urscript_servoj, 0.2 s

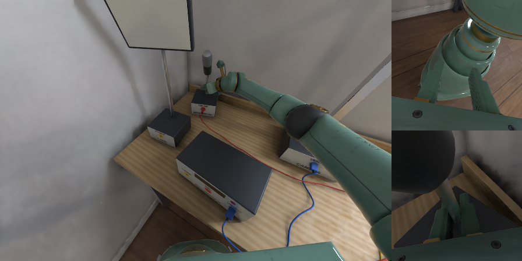R joints 81 17 -73 45 -104 32 -24, 790 -110 109, 72 47 -50, 54 -84 -1, 11. L joints 75 133 -127 131 -64 65 -139, 77 324 31, 7 -81 -59, -97 -19 14, 36. Torso joints 304. Base. Head -5 48. Camera 158 -7 478, 67 -6 -74, -9 -100 0
servoj([1.4210, 0.3006, -1.2733, 0.7784, -1.8099, 0.5586, -0.4243]) # right
rq_move(229) # right
servoj([1.3033, 2.3133, -2.2186, 2.2885, -1.1203, 1.1397, -2.4347]) # left
rq_move(172) # left
set_torso([0.304])
set_base([0.000, 0.000, 0.0000])
set_head([-0.0906, 0.8385])

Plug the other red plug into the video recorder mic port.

servoj([1.4206, 0.2996, -1.2707, 0.7724, -1.8055, 0.5589, -0.4310]) # right
rq_move(255) # right
servoj([1.3032, 2.3131, -2.2181, 2.2894, -1.1206, 1.1388, -2.4330]) # left
set_base([0.000, 0.000, -0.0002])
